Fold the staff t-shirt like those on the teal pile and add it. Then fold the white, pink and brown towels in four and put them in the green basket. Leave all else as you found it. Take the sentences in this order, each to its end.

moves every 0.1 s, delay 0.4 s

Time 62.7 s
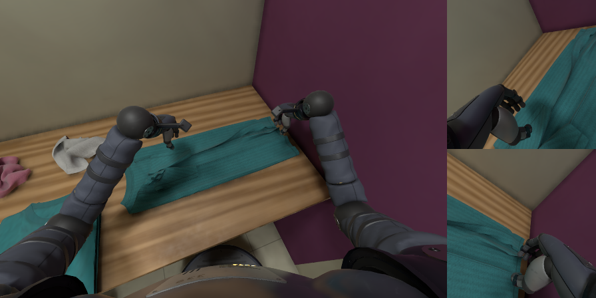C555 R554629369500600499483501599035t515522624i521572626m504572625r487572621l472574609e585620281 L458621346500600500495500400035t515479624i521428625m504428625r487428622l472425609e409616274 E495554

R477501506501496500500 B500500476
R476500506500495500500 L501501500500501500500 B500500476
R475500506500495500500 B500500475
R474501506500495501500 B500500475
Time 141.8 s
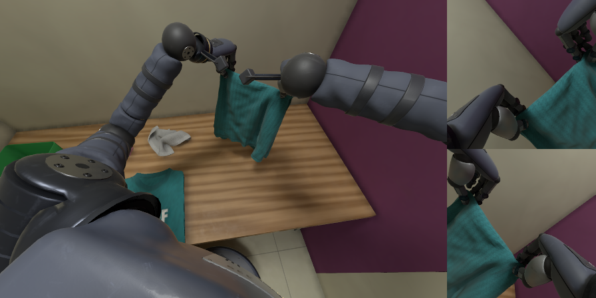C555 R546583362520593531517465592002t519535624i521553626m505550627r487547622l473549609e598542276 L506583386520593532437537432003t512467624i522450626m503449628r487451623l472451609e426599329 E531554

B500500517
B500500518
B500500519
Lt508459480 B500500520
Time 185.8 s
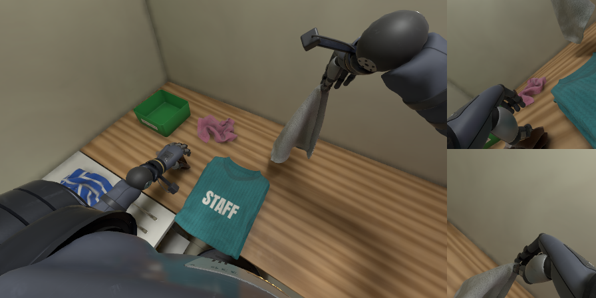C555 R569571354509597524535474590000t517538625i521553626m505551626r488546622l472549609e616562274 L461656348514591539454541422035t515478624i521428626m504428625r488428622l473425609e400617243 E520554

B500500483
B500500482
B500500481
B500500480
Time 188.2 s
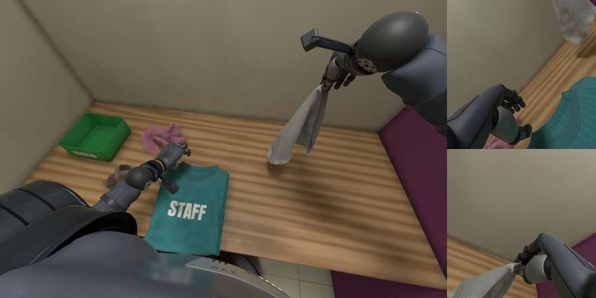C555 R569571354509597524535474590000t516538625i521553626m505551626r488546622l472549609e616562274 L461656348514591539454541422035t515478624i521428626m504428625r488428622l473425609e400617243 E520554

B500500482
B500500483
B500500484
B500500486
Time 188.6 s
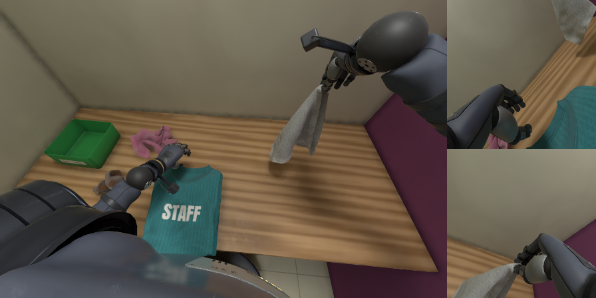C555 R569571354509597524535474590000t516538625i521553626m505551626r488546622l472549609e616562274 L461656348514591539454541422035t515478624i521428626m504428625r488428622l473425609e400617243 E520554

B500500487
B500500488
B500500490
B500500492
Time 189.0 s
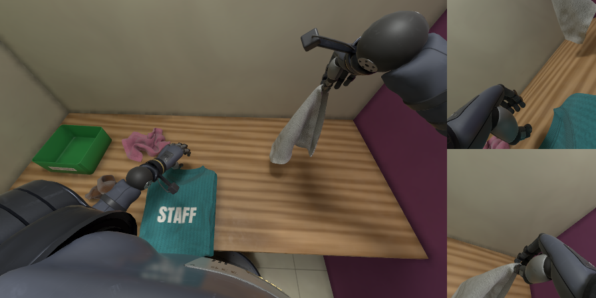C555 R569571354509597524535474590000t516538625i521553626m505551626r488546622l472549609e616562274 L461656348514591539454541422035t515478624i521428626m504428625r488428622l473425609e400617243 E520554

B500500493
B500500494
B500500496
B500500498
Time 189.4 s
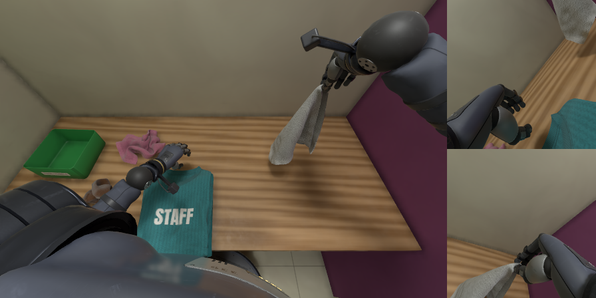C555 R569571354509597524535474590000t516538625i521553626m505551626r488546622l472549609e616562274 L461656348514591539454541422035t515478624i521428626m504428625r488428622l473425609e400617243 E520554

hold
hold
hold
E494499
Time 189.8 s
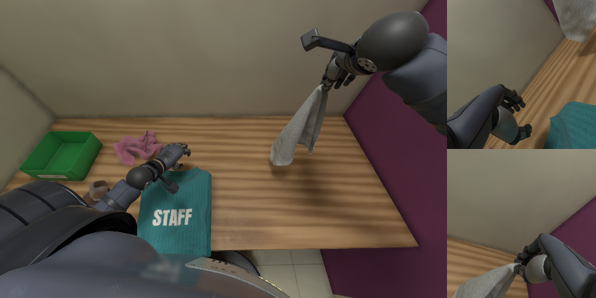C555 R569571354509597524535474590000t516538625i521553626m505551626r488546622l472549609e616562274 L461656348514591539454541422035t515478624i521428626m504428625r488428622l473425609e400617243 E520554

E474496
E446492
E426490
E427490
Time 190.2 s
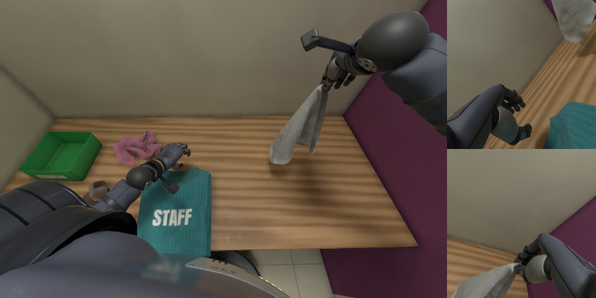C555 R569571354509597524535474590000t516538625i521553626m505551626r488546622l472549609e616562275 L460656348514591539454541421035t515478624i521428626m504428625r488428622l473425609e400617243 E520554

E449493
hold
hold
hold
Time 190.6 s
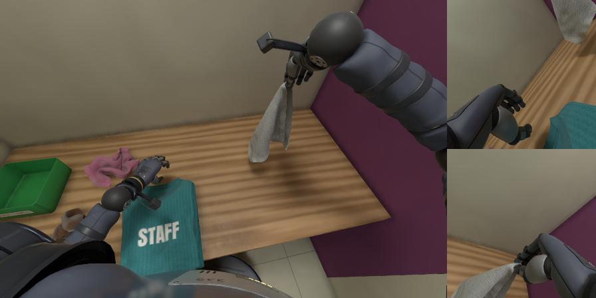C553 R536572367503597526511474596000t516538625i521553626m505551626r488546622l472549609e602562302 L432657334504591542475541412035t515478624i521428626m504428625r488428622l473425609e401617217 E505552

hold
hold
hold
hold
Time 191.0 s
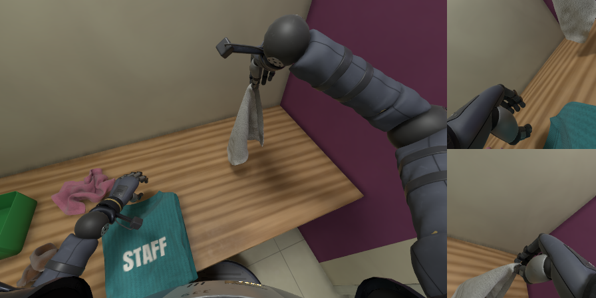C552 R524572370500597526502474597000t516538625i521553626m505551626r488546622l472549609e595562311 L423657327500591542484541410035t515478624i521428626m504428625r488428622l473425609e402618207 E500552

hold
hold
hold
hold
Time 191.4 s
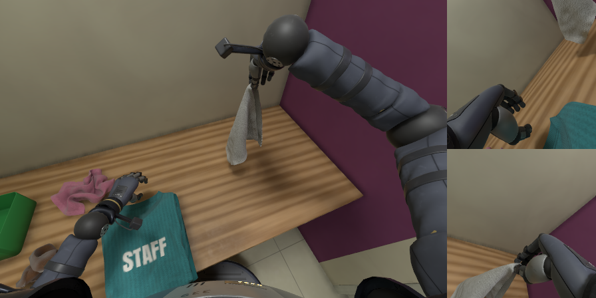C552 R523572370500597526502474597000t516538625i521553626m505551626r488546622l472549609e595562311 L423657327500591542484541410035t515478624i521428626m504428625r488428622l473425609e402618207 E500552

hold
hold
hold
hold
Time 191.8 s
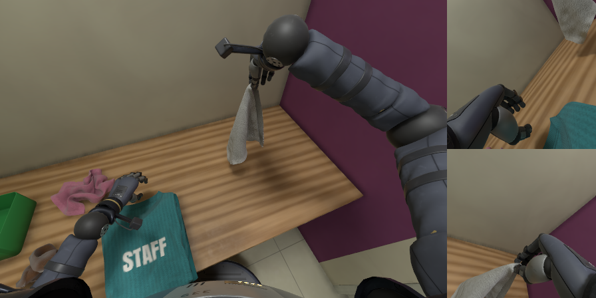C552 R523572370500597526502474597000t516538625i521553626m505551626r488546622l472549609e595562311 L423657327500591542484541410035t515478624i521428626m504428625r488428622l473425609e403618207 E500552

L501498502499500497500t500505500i500495500m500494500r500495500l500495500
L502495504498500494500t500513500i500488500m500487500r500487500l500489500
L502493506497500493500t500512500r500488500
L503492507496500492500l500494500
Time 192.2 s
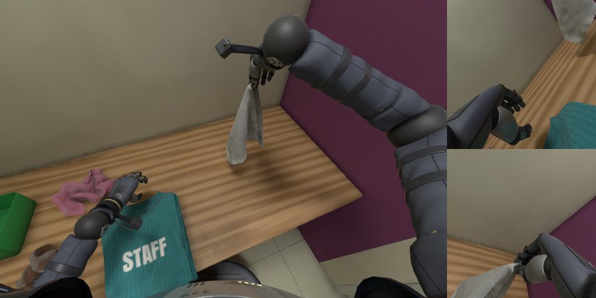C552 R523572370500597526502474597000t516538625i521553626m505551626r488546622l472549609e595562311 L423657327500591542484541410035t515478624i521428626m504428625r488428622l473425609e403618207 E500552

L504492508496499491500
L505491509496499490500l500499500
L505491509495500488500
L506490510495500488500
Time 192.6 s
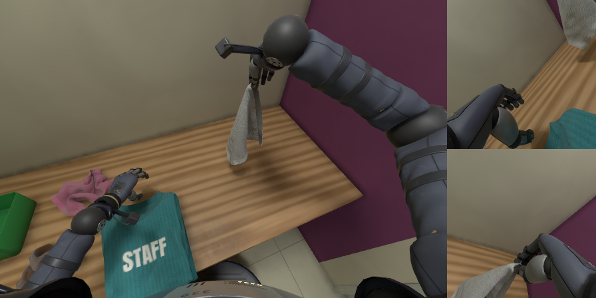C552 R523572370500597526502474597000t516538625i521553626m505551626r488546622l472549609e595562311 L425654329509592538488539409059t515490624i521416626m504416625r488416622l472414609e398616211 E500552

L507491511494500487500
L508490512494499486500
L509490513494499486500
L510491513494500485500
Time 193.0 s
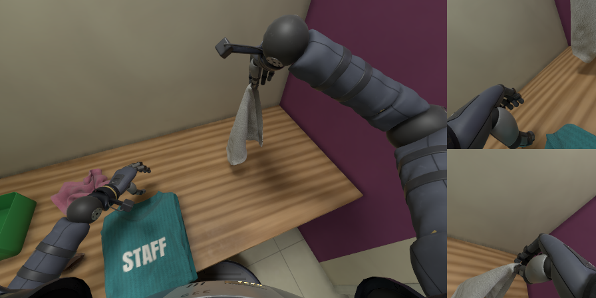C552 R523572370500597526502474597000t516538625i521553626m505551626r488546622l472549609e595562311 L427650333524592532495534406060t515491624i521416626m504416625r488415622l472414609e393615218 E500552

L511491514494500485500
L512493515494499485500
L513494515494499484500
L514495514494500483500
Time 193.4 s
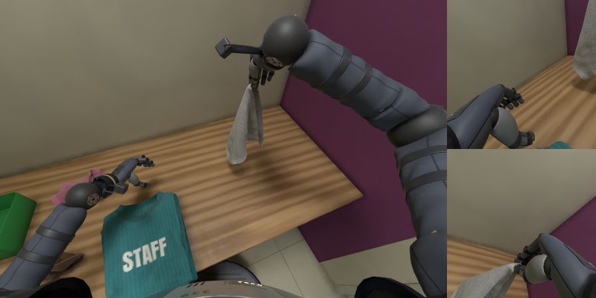C552 R523572370500597526502474597000t516538625i521553626m505551626r488546622l472549609e595562311 L432646337540588525501526404060t515491624i521416626m504416625r488415622l472414609e391615224 E500552

L514495515495501484500
L515496515497501484500
L516497515498501483500
L517498515499502483500
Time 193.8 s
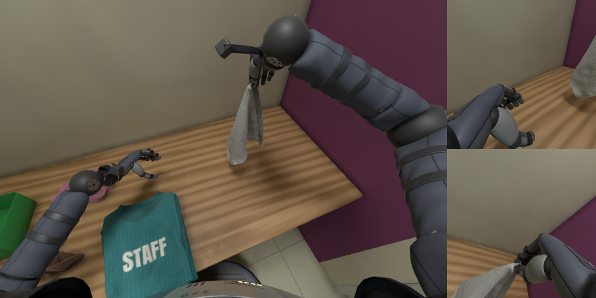C552 R523572370500597526502474597000t516538625i521553626m505551626r488546622l472549609e595562311 L438643344562576516507515401060t515491624i521416626m504416625r488415622l472414609e391616235 E500552

L518498515499502484500
L519498515499502484500
L519498515498502485500
L519499515498501485500
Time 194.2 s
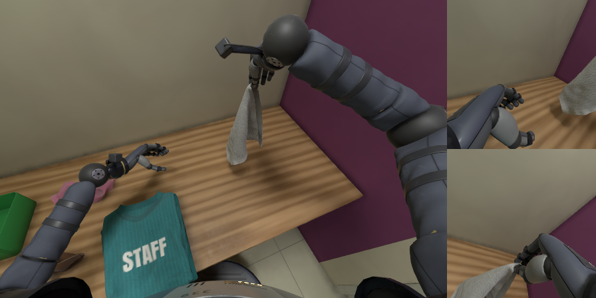C552 R523572370500597526502474597000t516538625i521553626m505551626r488546622l472549609e595562311 L446640350580559512508509401060t515491624i521416626m504416625r488415622l472414609e395620242 E500552

L519499514499501486500
L519500513499501487500
L518500512499501488500
L517501512499501489500
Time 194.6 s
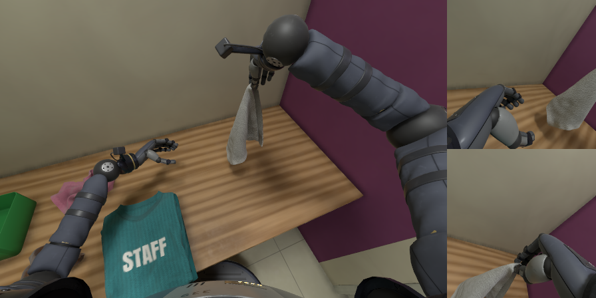C552 R523572370500597526502474597000t516538625i521553626m505551626r488546622l472549609e595562311 L454639356590542508506505400060t515491624i521416626m504416625r488415622l472414609e402623248 E500552

L515501511499501490500
L514501510499501491500
L513501508499501492500
L511502507499501493500
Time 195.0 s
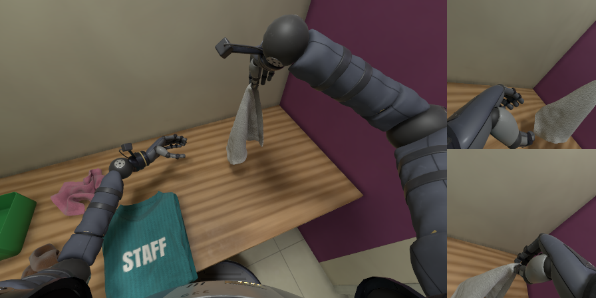C552 R523572370500597526502474597000t516538625i521553626m505551626r488546622l472549609e595562311 L463638362597522506505502400060t515491624i521416626m504416625r488415622l472414609e413628256 E500552

L506501504
L502500501500500499500
hold
hold
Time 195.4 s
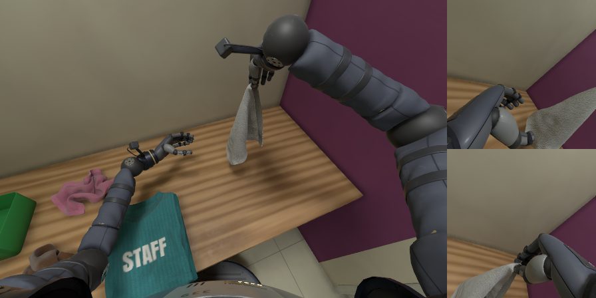C552 R523572370500597526502474597000t516538625i521553626m505551626r488546622l472549609e595562311 L468638366599510504504500400060t515491624i521416626m504416625r488415622l472414609e420629261 E500552

hold
hold
hold
hold
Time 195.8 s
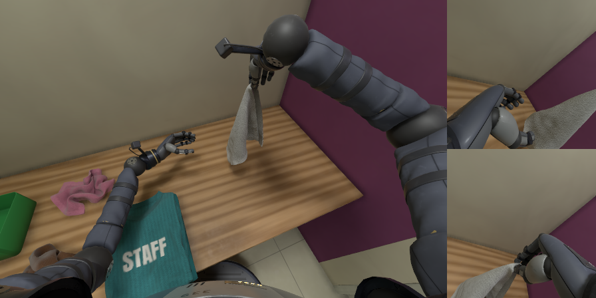C552 R523572370500597526502474597000t516538625i521553626m505551626r488546622l472549609e595562311 L469638366600509504504500400060t515491624i521416626m504416625r488415622l472414609e421629261 E500552

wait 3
R500500500499501497500
R499501501499501494500
R498501501499501491500 L500501500
R498501501498502489500
R498501502497502488500
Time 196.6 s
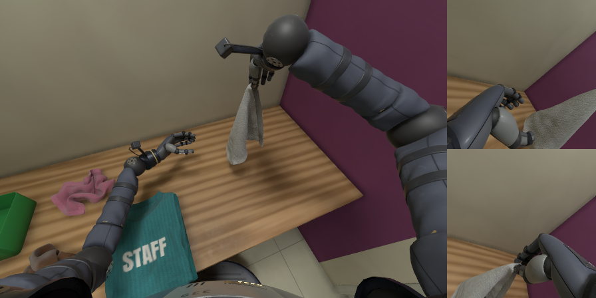C552 R524572370502597525502475597000t516538625i521553626m505551626r488546622l472549609e594562311 L469638366600509504504500400060t515491624i521416626m504416625r488415622l472414609e421629261 E500552

R498501502497502487500
R499502502497502486500
R499502502497502485500
R498502503497503484500
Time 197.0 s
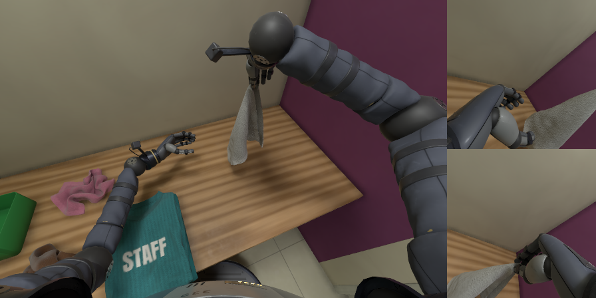C552 R523573370517596522500478597000t516538625i521553626m505551626r488546622l472549609e589558314 L469638366600509504504500400060t515491624i521416626m504416625r488415622l472414609e421629261 E500552

R497502503497503484500
R497503503497502484500e479482505
R498503503497502483500e481476503
R499502502497503483500e479475502
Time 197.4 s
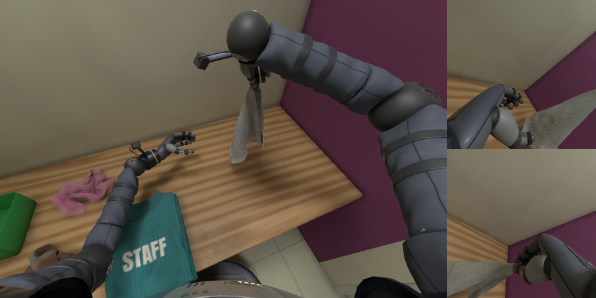C552 R524573371538591517499482598000t516538625i521553626m505551626r488546622l472549609e581554317 L469638366600509504504500400060t515491624i521416626m504416625r488415622l472414609e421629261 E500552

R499503502497503483500e478478501
R498503502497503484500e478480500
R498503502497502485500e476482500
R499503502497502486500e477484499
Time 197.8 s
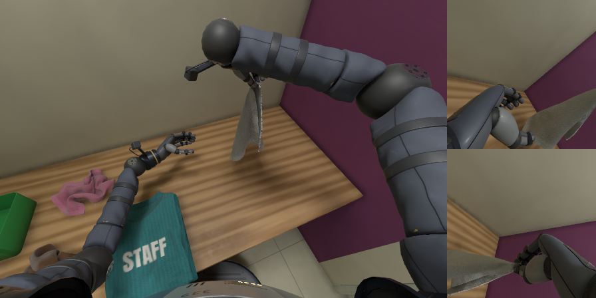C552 R524574372560579511499487599000t516538625i521553626m505551626r488546622l472549609e572545319 L469638366600509504504500400060t515491624i521416626m504416625r488415622l472414609e421629261 E500552

R500503502497502487500e479486498
R500503502497502488500
R499502502498502489500
R499502501498501491500
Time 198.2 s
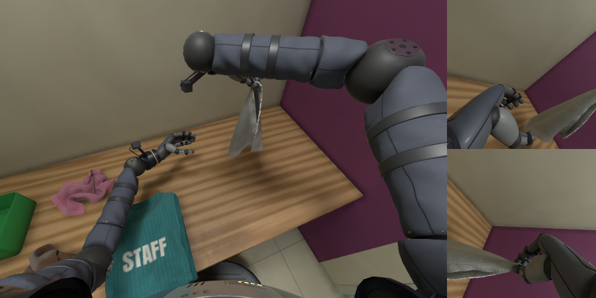C552 R524574373577563505501492600000t516538625i521553626m505551626r488546622l472549609e562537319 L469638366600509504504500400060t515491624i521416626m504416625r488415622l472414609e421629261 E500552

R499502501499501493500
R500502501499501496500
hold
hold
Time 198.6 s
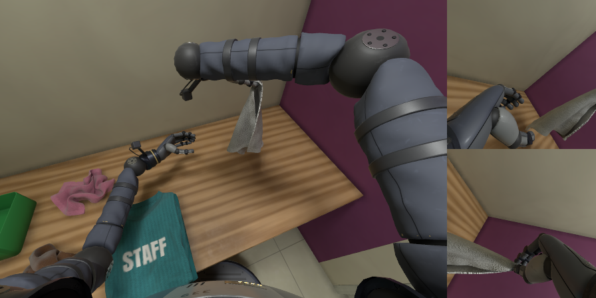C552 R524575374587550500502495600000t516539625i521553626m505551626r488546622l472549609e554536318 L469638366600509504504500400060t515491624i521416626m504416625r488415622l472414609e421629261 E500552

R500500499
hold
hold
hold
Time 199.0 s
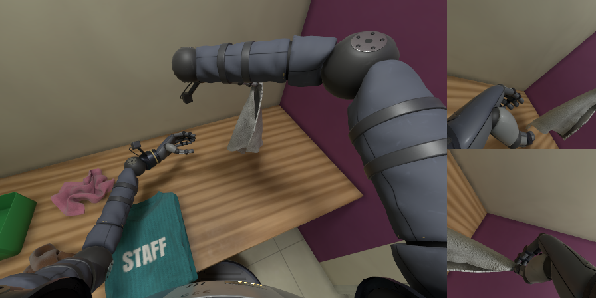C552 R524575374588547499503496600000t516539625i521553626m505551626r488546622l472549609e553536318 L469638366600509504504500400060t515491624i521416626m504416625r488415622l472414609e421629261 E500552

hold
hold
hold
hold
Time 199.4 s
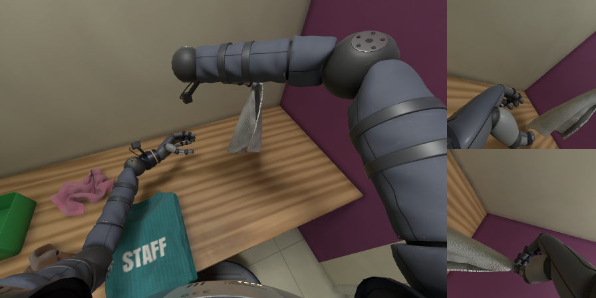C552 R524575374588547499503496600000t516539625i521553626m505551626r488546622l472549609e553536318 L469638366600509504504500400060t515491624i521416626m504416625r488415622l472414609e421629261 E500552

hold
hold
hold
hold
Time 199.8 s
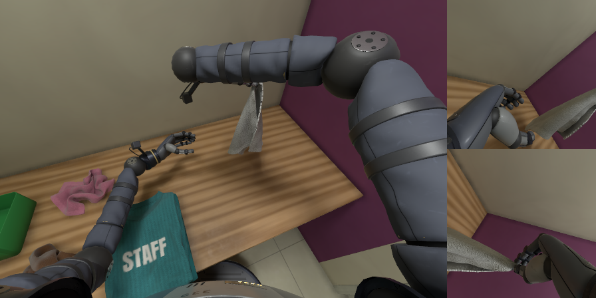C552 R524575374588547499503496600000t516539625i521553626m505551626r488546622l472549609e553536318 L469638366600509504504500400060t515491624i521416626m504416625r488415622l472414609e421629261 E500552

hold
hold
hold
hold
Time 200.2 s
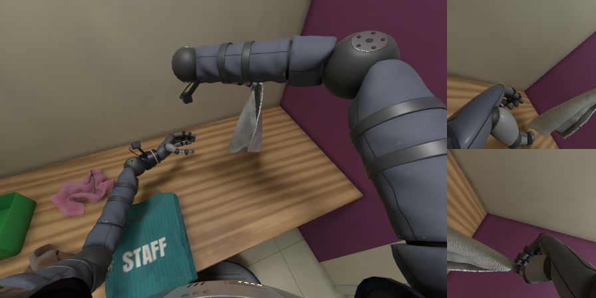C552 R524575374588547499503496600000t516539625i521553626m505551626r488546622l472549609e553536318 L469638366600509504504500400060t515491624i521416626m504416625r488415622l472414609e421629261 E500552

hold
hold
hold
hold
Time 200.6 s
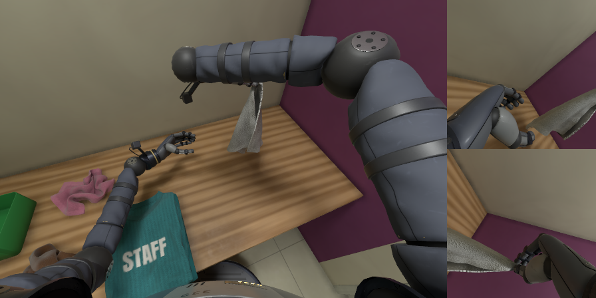C552 R524575374588547499503496600000t516539625i521553626m505551626r488546622l472549609e553536318 L469638366600509504504500400060t515491624i521416626m504416625r488415622l472414609e421629261 E500552

hold
hold
hold
hold
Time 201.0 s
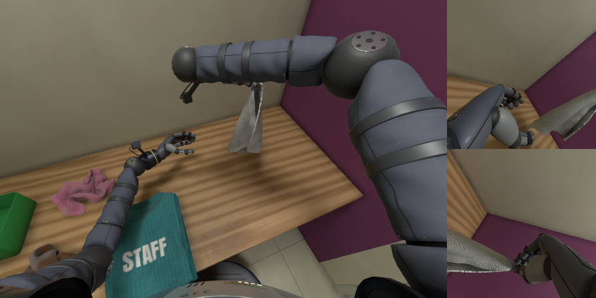C552 R524575374588547499503496600000t516539625i521553626m505551626r488546622l472549609e553536318 L469638366600509504504500400060t515491624i521416626m504416625r488415622l472414609e421629261 E500552

hold
hold
hold
hold
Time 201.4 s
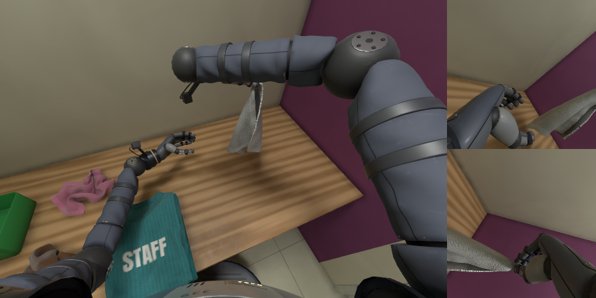C552 R524575374588547499503496600000t516539625i521553626m505551626r488546622l472549609e553536318 L469638366600509504504500400060t515491624i521416626m504416625r488415622l472414609e421629261 E500552

hold
hold
hold
hold
hold
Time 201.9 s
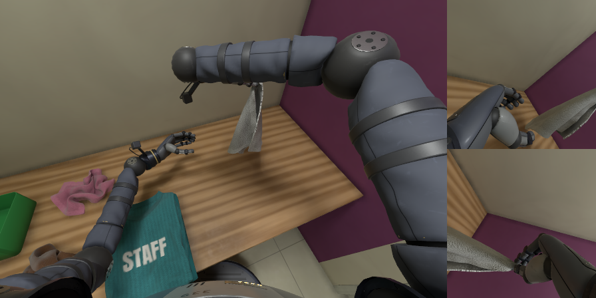C552 R524575374588547499503496600000t516539625i521553626m505551626r488546622l472549609e553536318 L469638366600509504504500400060t515491624i521416626m504416625r488415622l472414609e421629261 E500552

hold
hold
hold
hold
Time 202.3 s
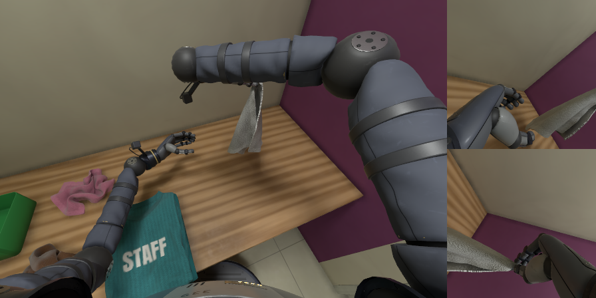C552 R524575374588547499503496600000t516539625i521553626m505551626r488546622l472549609e553536318 L469638366600509504504500400060t515491624i521416626m504416625r488415622l472414609e421629261 E500552

hold
Le493497500
Le482493501
L500500500e476491503
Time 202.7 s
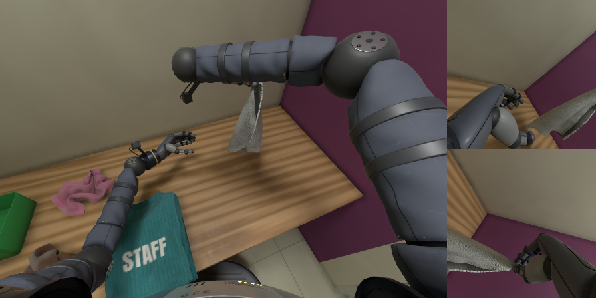C552 R524575374588547499503496600000t516539625i521553626m505551626r488546622l472549609e553536318 L469638366600509504504500400060t515491624i521416626m504416625r488415622l472414609e421629261 E500552

Le476490504
Le478488505
L501500497500499500500t500492500i500507500m500507500r500507500l500509500e482491500
L505498491500496500500t500487500i500511500m500512500r500512500l500513500e488497490
L509496485500494500500t500488500i500512500m500512500r500512500l500513500
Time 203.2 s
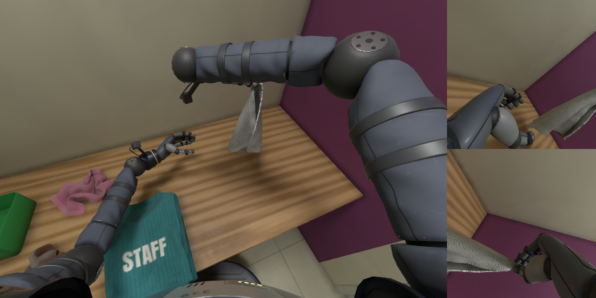C552 R524575374588547499503496600000t516539625i521553626m505551626r488546622l472549609e553536318 L469638366600509504504500400060t515491624i521416626m504416625r488415622l472414609e412626262 E500552

L512496482500492501500t500498500i500502500m500501500r500506500l500503500
L515495481499491501500t501487497i500508498m500503499r500505500l500502500
L518495480499490501500t500498500i500504500m500504500l500501500
L520494480500489501500t500497500m500504500
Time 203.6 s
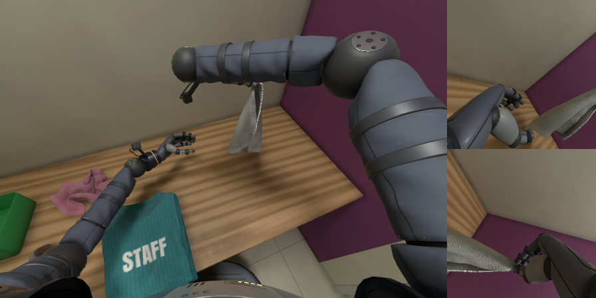C552 R524575374588547499503496600000t516539625i521553626m505551626r488546622l472549609e553536318 L470637364599509507507500400043t515482624i521424626m504424625r488424622l472424609e406624258 E500552

L524494481500488501500t500499500i500501500m500500501
L526494482500487501500t502482496i500509498m500504499e473477519
L525496483500487501500t500498500i500502500m500501500e487486520
L527499485499487501500t499505501i500497500
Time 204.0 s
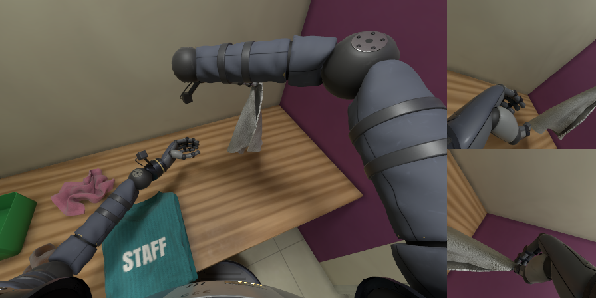C552 R524575374588547499503496600000t516539625i521553626m505551626r488546622l472549609e553536318 L477635357597511521521499402029t515474623i521431625m504429625r488430622l472427609e401623250 E500552

L529500488499488501500i500494501
L531500492500489501500
L532500495500491501500
L533501497500492500500
